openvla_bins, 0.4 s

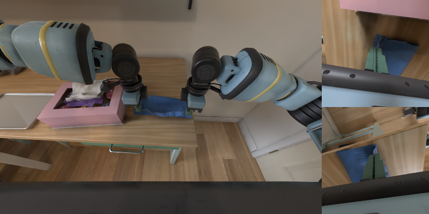R 113 19 442, -1 61 79, -11 78 -61, 2. L -92 5 452, 1 61 79, 5 -79 61, 2. Base. Head 0 52. Camera 402, 0 -62 -79

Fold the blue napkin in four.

128 124 128 128 128 128 0 128 126 128 128 128 128 7 128 128 128 128 128
